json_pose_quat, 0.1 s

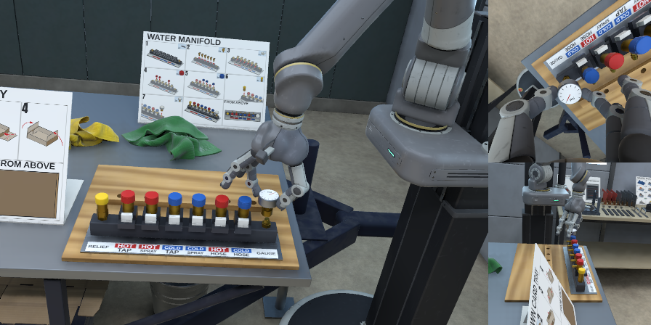R 453 146 139, 5 -5 -100, 75 -66 7, 39, tips 0 -33 176, 30 95 176, 0 30 178, -30 98 176. Camera 699 988 707, -18 -85 -49, -98 15 10
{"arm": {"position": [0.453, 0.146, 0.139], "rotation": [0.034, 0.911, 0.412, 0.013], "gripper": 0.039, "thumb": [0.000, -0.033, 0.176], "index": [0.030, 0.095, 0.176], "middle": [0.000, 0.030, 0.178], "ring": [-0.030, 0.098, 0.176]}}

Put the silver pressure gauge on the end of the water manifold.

{"arm": {"position": [0.453, 0.145, 0.132], "rotation": [0.031, 0.910, 0.413, 0.013], "gripper": 0.024, "thumb": [0.000, -0.023, 0.173], "middle": [0.000, 0.015, 0.174], "ring": [-0.030, 0.098, 0.175]}}
